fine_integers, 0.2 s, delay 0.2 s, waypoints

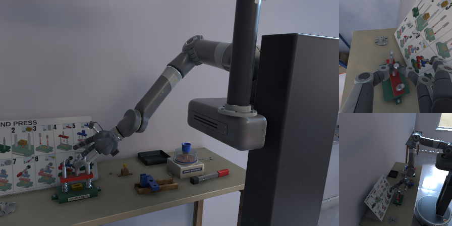R 492 450 139, 25 75 -61, 96 -27 6, 7, tips 0 -16 175, 30 99 175, 0 14 177, -30 100 174. Base. Camera -539 572 558, 88 -44 -20, -43 -90 5
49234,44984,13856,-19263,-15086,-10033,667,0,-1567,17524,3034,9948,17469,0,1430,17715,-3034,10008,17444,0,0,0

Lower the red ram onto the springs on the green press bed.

49230,44986,13748,-19397,-14945,-9996,1649,0,-2144,17550,3034,9924,17482,0,1977,17770,-3034,10053,17423,3,0,2
